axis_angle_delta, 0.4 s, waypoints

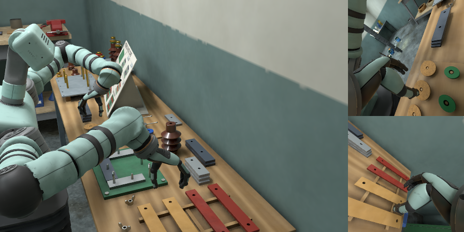R 450 -386 951, -1 0 -100, 97 -26 -1, 53, tips 13 7 105, 18 72 105, 3 72 105. L 374 270 903, -2 -3 -100, 84 -54 0, 54, tips 13 -6 105, 17 -73 105, 3 -73 106. Base. Camera 169 -1143 1493, 34 85 -40, 93 -37 -2

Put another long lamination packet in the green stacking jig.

right position: 0.0 0.0 0.0; gripper: 5.3; thumb: 0.0 -0.1 0.0; index: 0.0 0.0 0.0; middle: 0.0 0.0 0.0
left position: 0.3 7.2 0.0; rotation: 0.07 -0.02 1.00 27.5; gripper: 5.4; thumb: 0.0 0.0 0.0; index: 0.0 -0.1 0.0; middle: 0.0 0.0 0.0
